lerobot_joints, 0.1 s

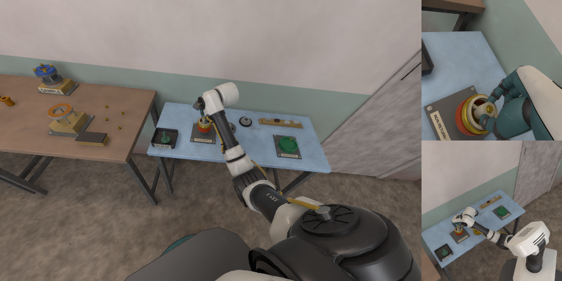R joints 35 16 95 16 -84 1, 599 -323 117, 0 0 -100, 100 0 0, 9, tips 15 30 124, 15 62 125, 7 45 63, -10 43 56, -22 41 51. Torso joints 218. Base. Head -30 45. Camera 137 -44 655, 49 -35 -80, -49 -87 8
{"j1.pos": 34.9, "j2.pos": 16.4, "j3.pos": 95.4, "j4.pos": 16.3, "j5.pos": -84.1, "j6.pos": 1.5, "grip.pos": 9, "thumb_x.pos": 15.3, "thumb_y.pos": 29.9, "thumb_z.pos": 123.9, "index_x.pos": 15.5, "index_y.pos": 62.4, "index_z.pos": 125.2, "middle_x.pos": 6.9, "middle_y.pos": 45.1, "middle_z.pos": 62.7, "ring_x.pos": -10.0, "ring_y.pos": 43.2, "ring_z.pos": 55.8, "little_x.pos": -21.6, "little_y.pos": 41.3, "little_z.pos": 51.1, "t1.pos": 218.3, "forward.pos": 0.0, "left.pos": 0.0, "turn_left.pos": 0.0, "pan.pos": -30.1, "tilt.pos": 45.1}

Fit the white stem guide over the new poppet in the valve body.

{"j1.pos": 34.6, "j2.pos": 16.4, "j3.pos": 95.0, "j4.pos": 16.3, "j5.pos": -83.3, "j6.pos": 1.3, "grip.pos": 0, "thumb_x.pos": 16.4, "thumb_y.pos": 46.2, "thumb_z.pos": 119.0, "index_x.pos": 18.2, "index_y.pos": 45.5, "index_z.pos": 119.3, "middle_x.pos": 6.8, "middle_y.pos": 45.1, "middle_z.pos": 62.6, "ring_x.pos": -10.3, "ring_y.pos": 42.6, "ring_z.pos": 55.9, "little_x.pos": -20.9, "little_y.pos": 40.4, "little_z.pos": 51.9, "t1.pos": 218.3, "forward.pos": 0.1, "left.pos": 0.0, "turn_left.pos": 0.0, "pan.pos": -30.1, "tilt.pos": 45.1}
